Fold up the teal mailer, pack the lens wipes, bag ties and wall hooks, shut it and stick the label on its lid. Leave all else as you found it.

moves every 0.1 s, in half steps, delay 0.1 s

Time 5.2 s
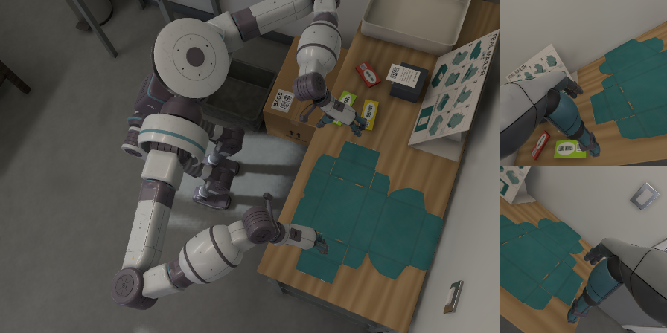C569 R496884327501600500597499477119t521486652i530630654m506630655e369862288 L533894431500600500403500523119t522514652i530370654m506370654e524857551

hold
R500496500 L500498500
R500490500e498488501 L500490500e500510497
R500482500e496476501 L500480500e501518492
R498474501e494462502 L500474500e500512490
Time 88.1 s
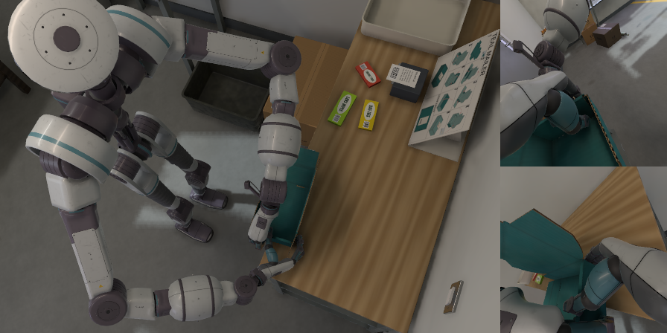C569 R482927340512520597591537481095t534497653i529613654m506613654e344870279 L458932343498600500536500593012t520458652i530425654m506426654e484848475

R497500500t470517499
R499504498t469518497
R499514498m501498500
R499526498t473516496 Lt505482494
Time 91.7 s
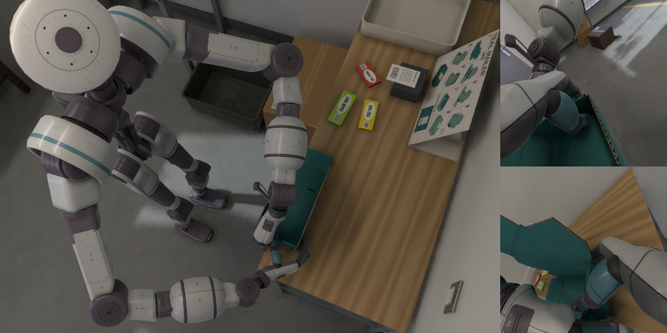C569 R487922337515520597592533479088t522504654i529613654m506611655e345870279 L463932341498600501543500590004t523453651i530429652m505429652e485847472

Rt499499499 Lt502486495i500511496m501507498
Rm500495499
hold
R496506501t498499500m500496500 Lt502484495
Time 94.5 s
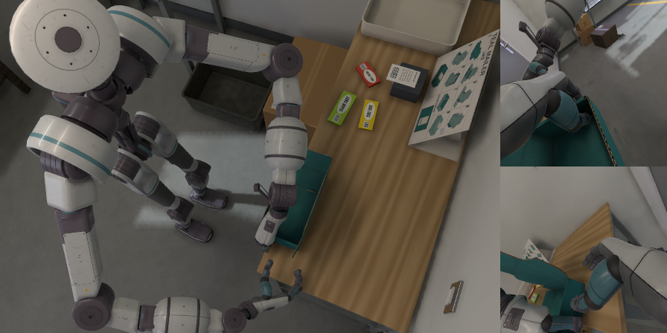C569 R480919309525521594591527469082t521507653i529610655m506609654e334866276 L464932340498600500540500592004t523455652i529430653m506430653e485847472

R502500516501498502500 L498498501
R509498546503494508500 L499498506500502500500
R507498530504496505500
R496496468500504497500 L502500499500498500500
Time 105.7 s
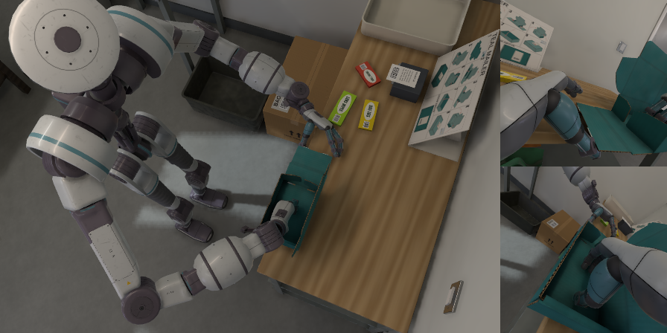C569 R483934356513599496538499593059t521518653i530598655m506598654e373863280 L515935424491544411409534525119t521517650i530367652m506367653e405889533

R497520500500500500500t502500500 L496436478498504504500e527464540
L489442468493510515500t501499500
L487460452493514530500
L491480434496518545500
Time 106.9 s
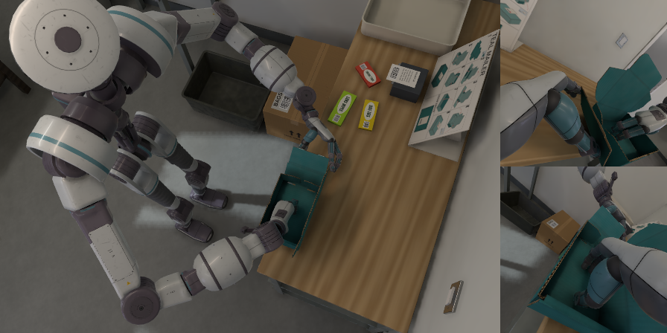C569 R483934356513599496538499593059t521518653i530598655m506598654e373863280 L511921409467534412407507537119t522516650i530370653m506367653e426875541

L509512481503500510500t500492503i500512502m500509502
L508514477502500513500t500489503i500509500m500511501
L508514477502500513500t501490502m500510501e533486491
L509512478502500513500t501491501m500510500e533486491
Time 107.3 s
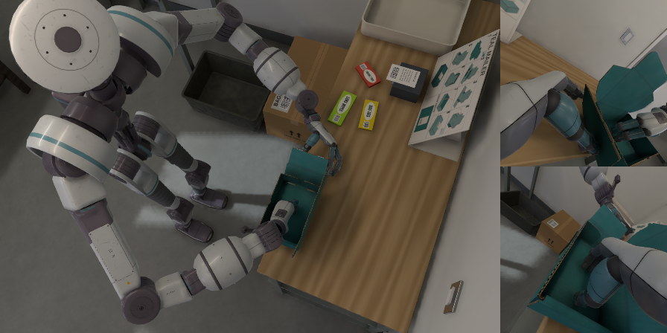C569 R483934356513599496537499593059t521518653i530598654m506598654e373863280 L512924405464532412407499538105t520507653i529385656m506379655e432873538

Ri501505500 L509510481503500510500t501491500i501502498m500510500
L507512480503500510500t501490500i500506499m500511500
L508510477503500510500t502489500i500509500m500511500
Rt503498500 L506508478503498510500t501487500i500510500m500511500
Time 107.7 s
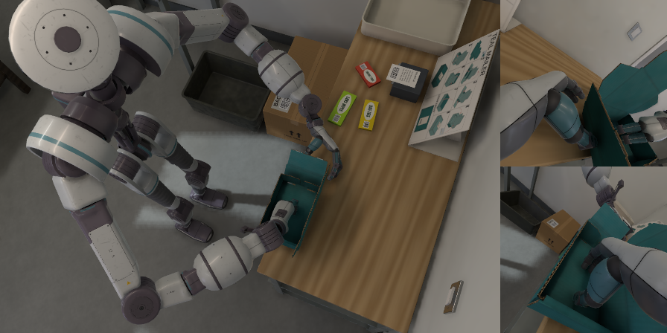C569 R483934356513599495538499593059t521518653i530598654m506598654e373863280 L514925401460530413408491539087t520498653i530390655m506392655e437872535

L505508479503498510500t501487500i500511500m500510500
L506506478502500509500t501488500i500504500m500505500
L506506478500502510500t502496500i500504500m500504500
Ri500505501 L506504478501504512500t502496500i500503500
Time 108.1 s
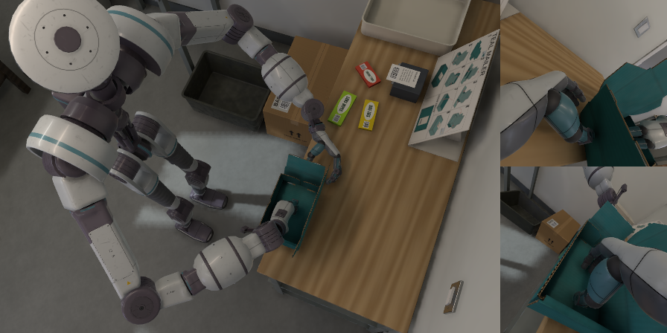C569 R483934356513599495538499593060t521518653i530598654m506598654e373863280 L515926396458527414410484539066t519486653i530399655m506400655e441871532

Rt503498501 L503502478501508512500t502496500
L505500476500510510500t502495500m500502499
Ri500505501 L502500476500512510500t502488499i500506499m500504499
L504498475501514512500t502484499i500510499m500505499
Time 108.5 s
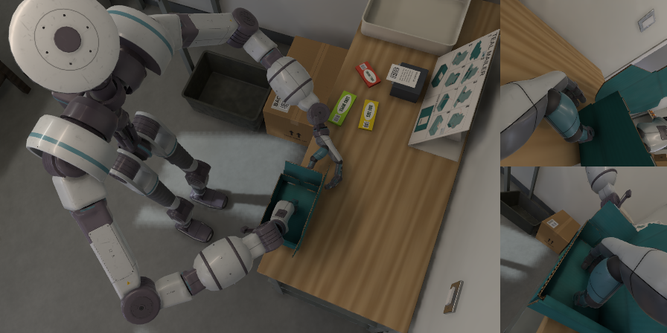C569 R483934356513599496537499593059t521518653i530598655m506598654e373863280 L514926392449523417415477546059t520483653i530403654m506403654e446871527

L504492475505512516500t501499500i500499500m500499500
L499476478511506525500t501505501
L495464479517502530500t501510502e556434509
L487464469518500524500t504508501
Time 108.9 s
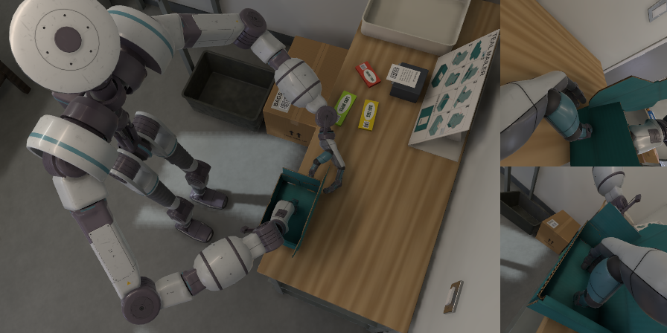C569 R484934356513599496537499593060t522517654i530597655m506598654e373863280 L514921388440518422423459550058t518481653i530403654m506403654e456863525

L483476460512500513500t505504501
L482502461503500500500
Rt502498500 L486522468495498489500t504499500
L494536485490498483500t501496500i500501500
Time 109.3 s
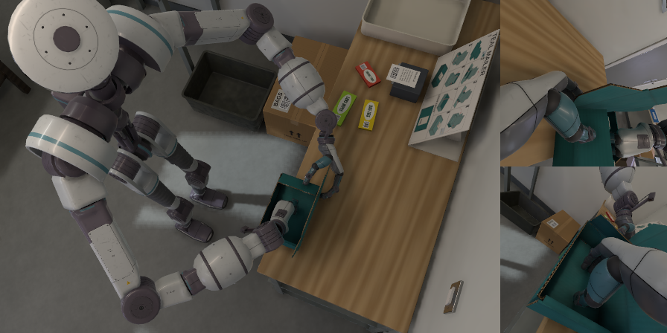C569 R483934356513599496537499593060t521518653i530598655m506598654e373863280 L511920381439519423425456549065t524488654i530402654m506402654e459862522

L502534499487498482500t498490499i500504500m500502500
Ri501506500 L502524503492498489500t497483498i500508499m500504499
L502514503t496479498i500510499m500505500
Lt495498500i500496501m500498501
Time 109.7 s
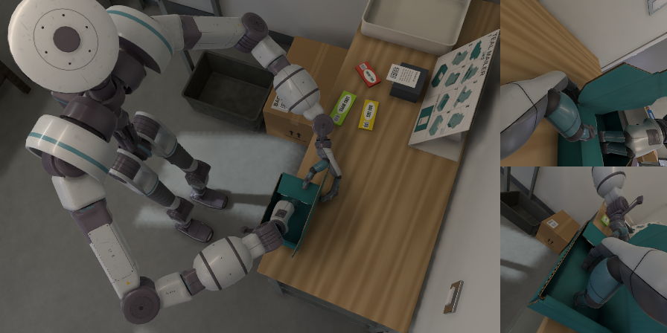C569 R483934356514599496538499593060t521518653i530598655m506598654e372863280 L511923380441519422421465551050t526478653i530409654m506406653e454868520

Li500493501
Lt493507500
hold
R496510501t501501500i500501500m500498500 Lt492505500i500499500
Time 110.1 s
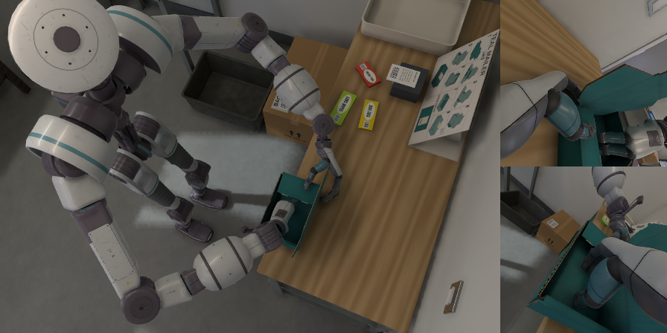C569 R483934356513599496538499593060t521518653i530598655m506598654e373863280 L511924380441519421421465550058t525481653i530403655m506402655e454868520

R486472501t500505500i500495500m500495500 Lt492504500
R475428503501502502500t500509500i500490500m500491500 Lt491503500
R473398515502502503500t500511500i500488500m500489500 Lt490501499
R471406531503500508500t500510500i500489500m500489500e507466480
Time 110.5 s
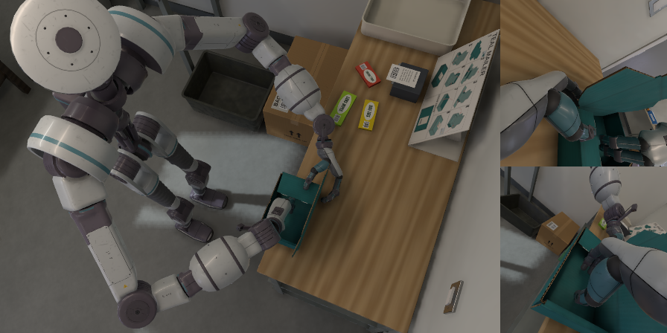C569 R479921358512599496538499592044t521525653i530590655m506590654e370859276 L512923380441519421421465550062t522485654i530402655m506402655e455868521

R480424547502500509500t500510500i500490500m500494500 Lt492500499
R494444559502500509500i500495500m500495500 L500510503t493499499
R514474579t500503500i500496500m500496500
R533498592501500504500t500499500i500499500m500499500 Lt493498499
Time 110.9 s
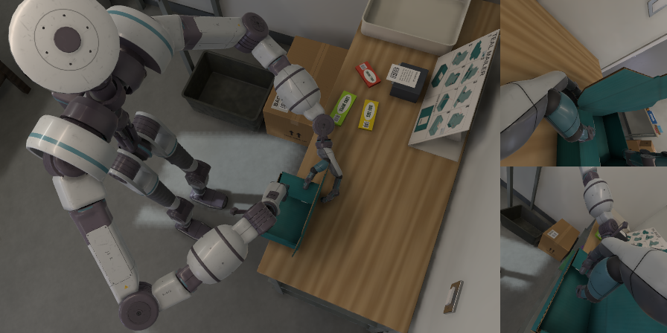C569 R477908371508600497539500592027t521534653i530582655m506582654e378857278 L511923380441519421421465550062t521485653i530402655m506402655e455868520

R539510598t501508498i500492498m500497499 L500510503
R539512598t500501500i500499500m500499500 L498508501t493497499
R536518586t500503500i500498500 L498508501t493496499
R527526567t500507498i500496499m500497499
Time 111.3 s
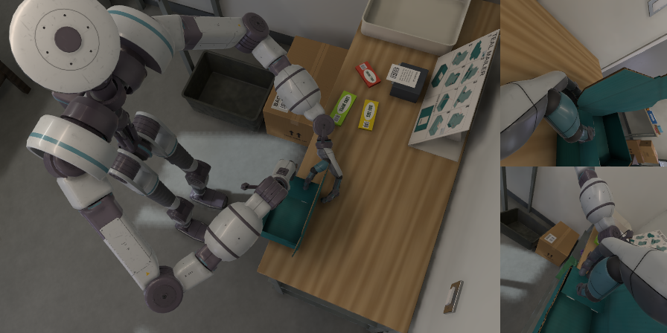C569 R486911391506600497539500592022t522537653i530578654m506580654e393863291 L511923380441519421421465550062t521485653i530402655m506402655e455868520

R516542538t500499500i500502500m499500500 Lt493495500
R506548515m500501500
R501534504 Lt494494500
Lt494494499
